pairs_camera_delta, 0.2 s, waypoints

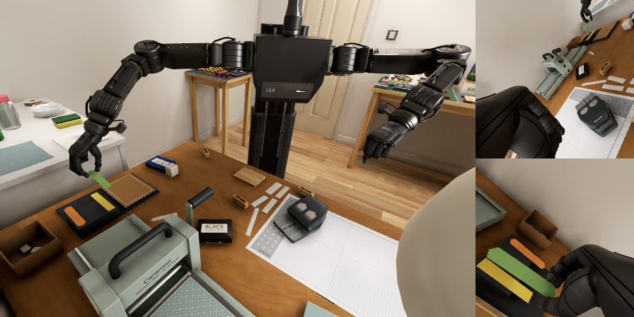R -437 37 674, -4 85 52, -63 39 -67, 19, tips 12 24 105, 20 55 106, 6 56 105, -8 34 54, -18 33 49. L 353 5 619, -20 88 43, 84 -7 55, 0, tips 18 -37 67, 14 -40 105, 5 -37 63, -9 -34 55, -19 -32 50. Base. Camera 520, 4 -85 -53

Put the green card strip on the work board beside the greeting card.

R: position x=-24 y=+54 z=-10 rotation rx=+0.4 ry=+0.3 rz=+0.5 grip=-15 thumb thumb_x=+0 thumb_y=+2 thumb_z=-1 index index_x=+0 index_y=-1 index_z=+0 middle middle_x=+0 middle_y=-2 middle_z=+0 ring ring_x=+0 ring_y=+0 ring_z=+0 little little_x=+0 little_y=+0 little_z=+0 | L: position x=+0 y=+1 z=-1 rotation rx=+0.1 ry=+0.0 rz=+0.0 thumb thumb_x=+0 thumb_y=+0 thumb_z=+0 index index_x=+0 index_y=+0 index_z=+1 middle middle_x=+0 middle_y=+0 middle_z=+0 ring ring_x=+0 ring_y=+0 ring_z=+0 little little_x=+0 little_y=+0 little_z=+1 | base forward=+0 left=+0 turn_left=+0.0
